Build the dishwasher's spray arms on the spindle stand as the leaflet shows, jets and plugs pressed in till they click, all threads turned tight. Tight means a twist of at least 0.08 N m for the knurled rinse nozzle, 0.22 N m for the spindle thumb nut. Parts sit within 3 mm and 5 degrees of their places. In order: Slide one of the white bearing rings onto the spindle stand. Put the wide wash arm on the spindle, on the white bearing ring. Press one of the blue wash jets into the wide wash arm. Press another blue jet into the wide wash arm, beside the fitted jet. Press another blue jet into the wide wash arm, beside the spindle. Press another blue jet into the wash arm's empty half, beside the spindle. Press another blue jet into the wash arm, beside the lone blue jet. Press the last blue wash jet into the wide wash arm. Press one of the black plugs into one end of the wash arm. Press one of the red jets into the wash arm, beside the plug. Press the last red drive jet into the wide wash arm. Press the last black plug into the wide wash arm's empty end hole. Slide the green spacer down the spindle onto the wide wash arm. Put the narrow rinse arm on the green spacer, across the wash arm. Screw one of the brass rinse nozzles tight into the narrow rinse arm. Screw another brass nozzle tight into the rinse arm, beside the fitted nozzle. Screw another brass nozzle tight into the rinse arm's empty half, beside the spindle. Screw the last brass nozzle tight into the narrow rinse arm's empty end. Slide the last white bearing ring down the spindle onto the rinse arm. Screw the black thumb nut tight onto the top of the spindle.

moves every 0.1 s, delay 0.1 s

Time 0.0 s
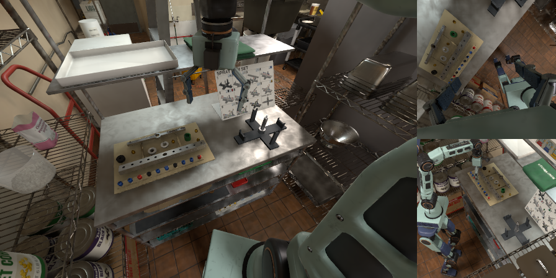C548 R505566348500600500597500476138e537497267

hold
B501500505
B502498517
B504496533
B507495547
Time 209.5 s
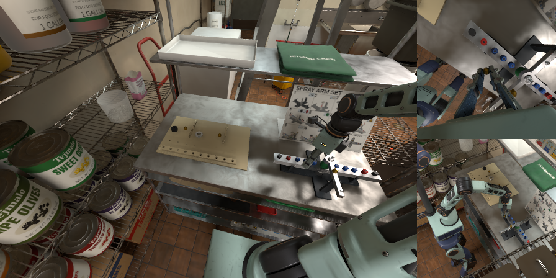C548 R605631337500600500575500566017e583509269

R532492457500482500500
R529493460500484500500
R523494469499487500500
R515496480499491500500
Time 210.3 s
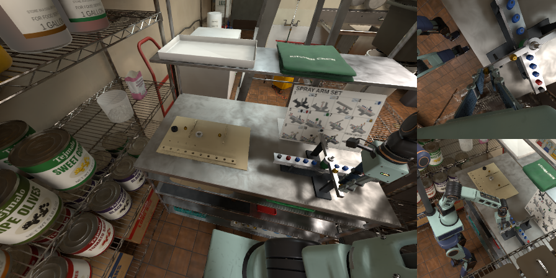C548 R622626313499600500548500588017e582507253

hold
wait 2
R503501497
R505503494
R504506495
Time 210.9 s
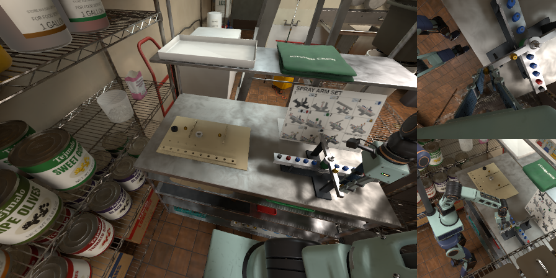C548 R623627312500600500548500588017e582507253

R502507498
R500506500
R500505500
R500503500500500499500
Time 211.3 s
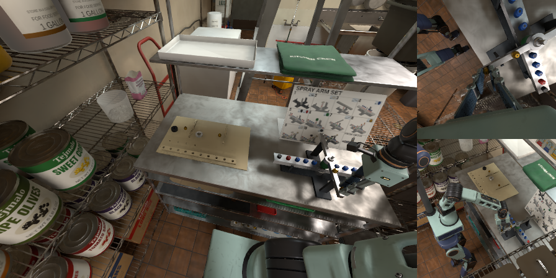C548 R624630311500600500548500588017e584508253

hold
hold
R500501500
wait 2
R500501500500522500500e498499503
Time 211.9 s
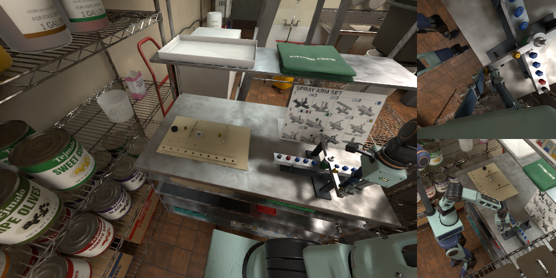C548 R624630311500600500548500588017e584508253

R499501500500544500500
R499501500500553500500
R499501500500554500500
R499501500500554500500
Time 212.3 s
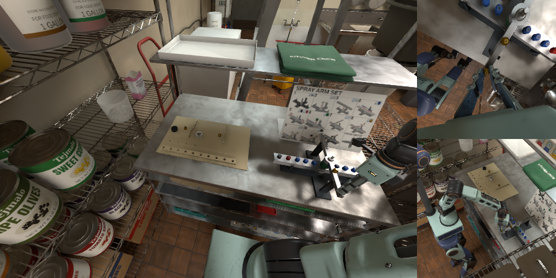C548 R624630311500600500591500542017e581506256

R499501500500553500500
R499501501500553500500
R499501501500553500500e495499507
R499501501501553500500
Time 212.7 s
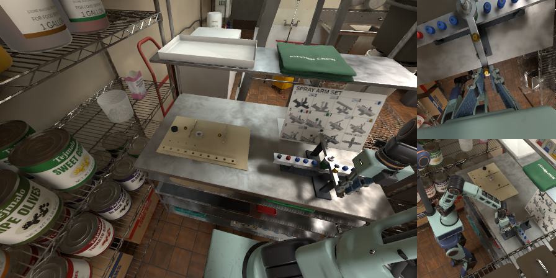C548 R624630311500600499593499463017e577505262

R499501501501552500500
R500501501500553500500
R500501502500553500500
R500501501501553500500
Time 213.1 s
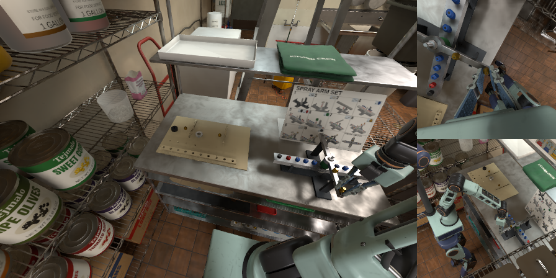C548 R624630311500600499538499408017e574504265

R500501501501553500500
R500501502500553500500
R500501502500553500500e498500505
R501501501501553500500
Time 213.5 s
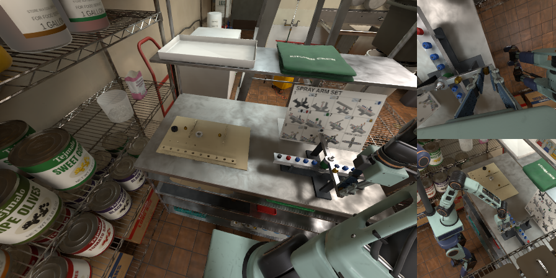C548 R624630312500600499459499409017e572504269

R501501501501553500500
R501500501500553500500
R501500501500553500500
R501500501501552500500
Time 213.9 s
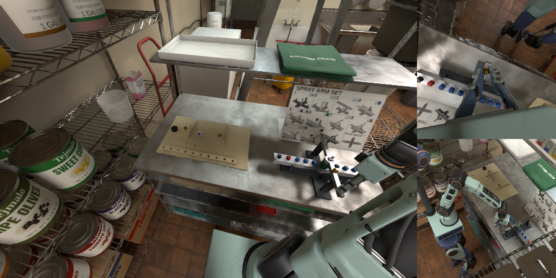C548 R624630312500600499406499466017e570504271

R501500501500550499500
R501500501500531499500
hold
R501500501500501500500
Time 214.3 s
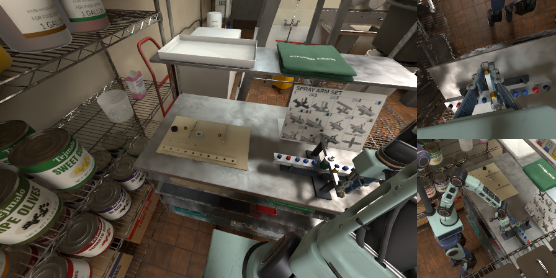C548 R624630312500600500403500523017e568504274

hold
hold
R500500501501499500510
R500500501501499500508
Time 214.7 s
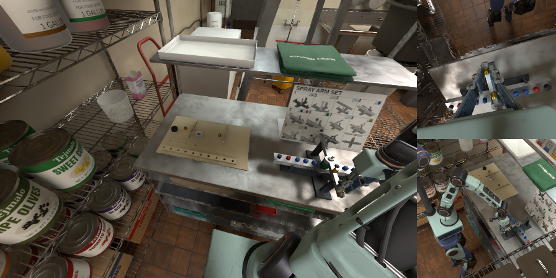C548 R624630312500600500403500524017e568504274

hold
hold
R500500500500496500500
R500500500499478500500
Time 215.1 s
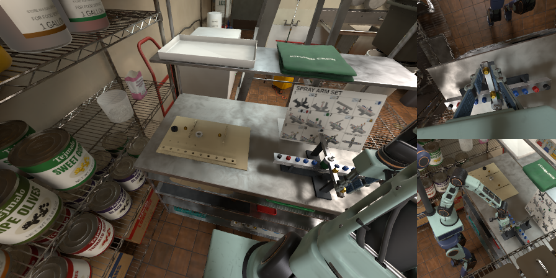C548 R624630312500600500403500522025e568504274

R500500500499458500500
R500500499500449500500e506499491
R499500499500447500500
R500500499500448500500
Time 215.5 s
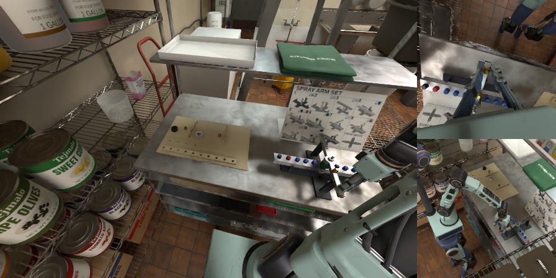C548 R624630312500600500408500460025e570504272

R499500500500448500500
R499500500500448500500
R500500500500447500500
R500500500500447500500e507501490
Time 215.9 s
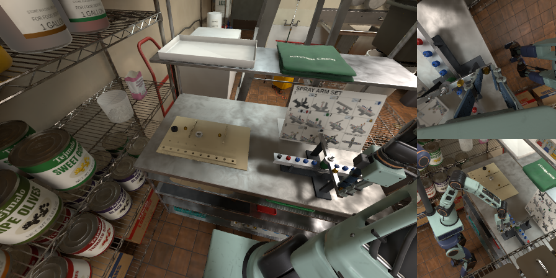C548 R623630312500600500464500407025e571504269

R500500499500447500500
R500500499500448500500
R500500500500447500500
R500500500499446500500
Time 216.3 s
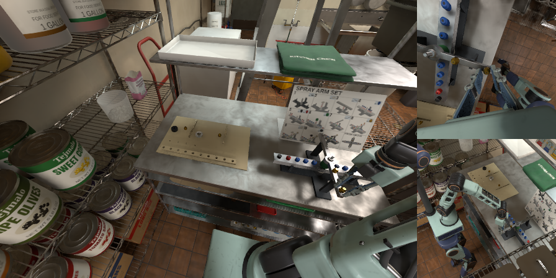C548 R623630312500600500543500410025e574504265

R500500499499448500500
R501500500500448500500e509503489
R501500500500447500500
R501500500500446500500
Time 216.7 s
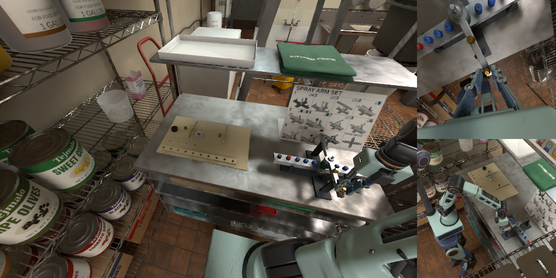C548 R624630311500600500595500469025e577505262

R500500500500447500500
R500500500500448500500
R500500499500447500500
R500500500499447500500e512505487
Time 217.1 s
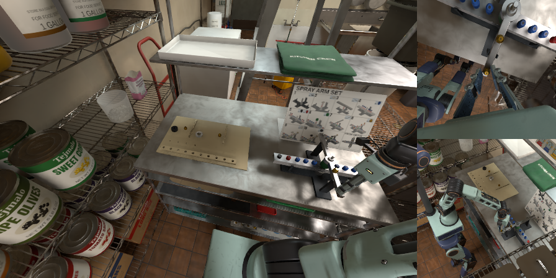C548 R624630311500600500588500547025e580506257

R500500500499447500500
R500500500500447500500
R499500500500447500500
R500500500500447500500
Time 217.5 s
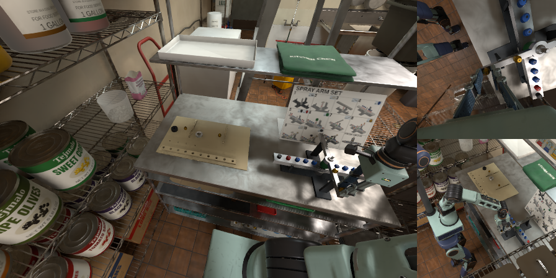C548 R624630311500600500527500596025e585508252

R500501500500447500500e516511483
R500501500500447500500
R500500500500451500500
R500499500500470500500
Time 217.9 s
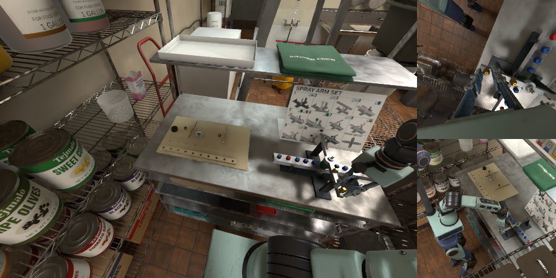C548 R624630311500600500449500586025e591513245

R500500500500490500500
hold
hold
R500500500500501500475
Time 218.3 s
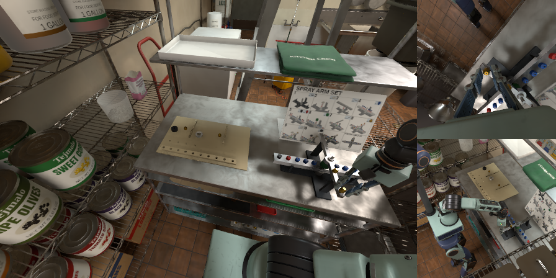C548 R624630311501600500435500576025e593514243

hold
hold
hold
hold
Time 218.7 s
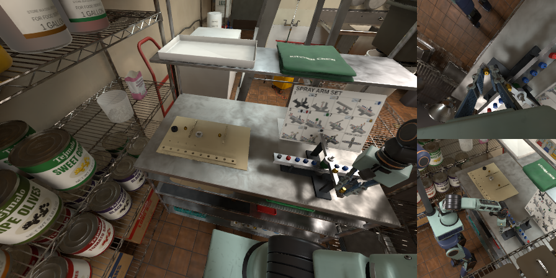C548 R624630311501600500435500576017e593514243

hold
R500500500500503500500
R500500500500523500500
R500500500500544500500
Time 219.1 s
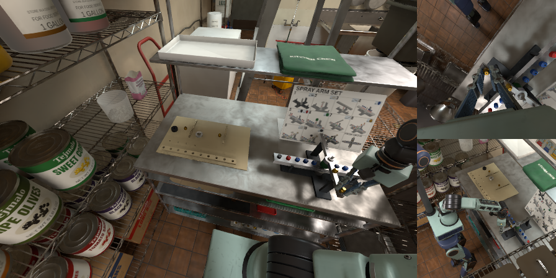C548 R624630311500600500440500580017e593514243

R500500500500553500500
R500500500500555500500
R500500500500554500500
R500500500500554500500e489494512
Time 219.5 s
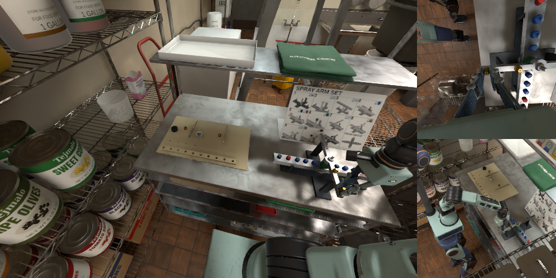C548 R624630311500600500516500599017e587509250

R500500500500554500500
R500500500500554500500
R500500500500555500500
R500500500500554500500
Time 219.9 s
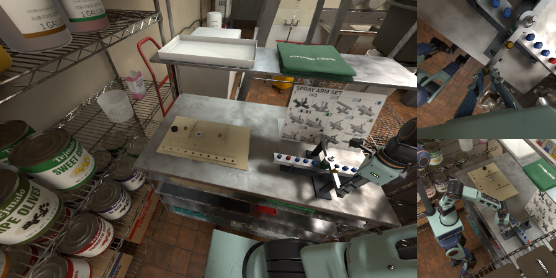C548 R624630311500600500583500555017e582507256

R500500500500555500500
R500500500500555500500
R500500500500554500500e494498507
R500500500500555500500
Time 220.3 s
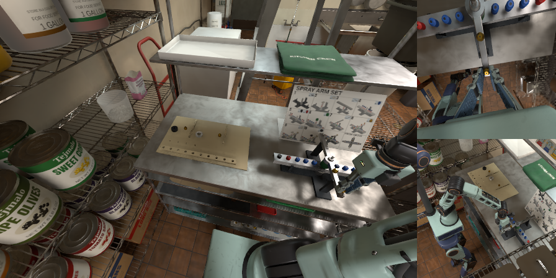C548 R624630311500600500597500475017e578505261

R500500500500555500500
R500500500500554500500
R500500501500554500500
R500500501500555500500
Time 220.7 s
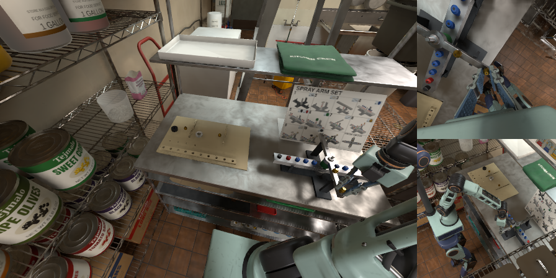C548 R624630311500600500547500412017e575504265

R500500501500555499500
R500500500500555500500e495499505
R500500500500554500500
R500500500500554500500
